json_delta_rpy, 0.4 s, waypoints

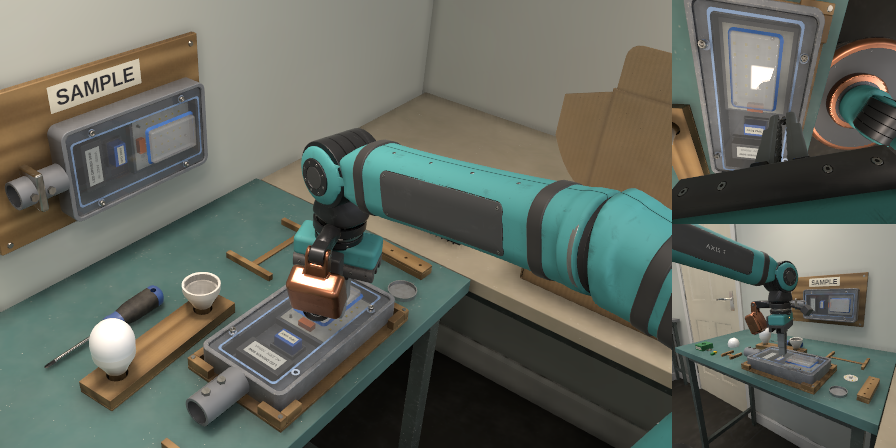R 412 51 88, 1 0 -100, -74 -68 0, 8. Camera -264 468 751, 71 -43 -55, -49 -87 5

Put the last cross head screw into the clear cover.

{"arm": {"position": {"x": -44.2, "y": 73.3, "z": -2.8}, "rotation": {"roll": 0.0, "pitch": 0.2, "yaw": 53.0}, "grip": 0.00}}
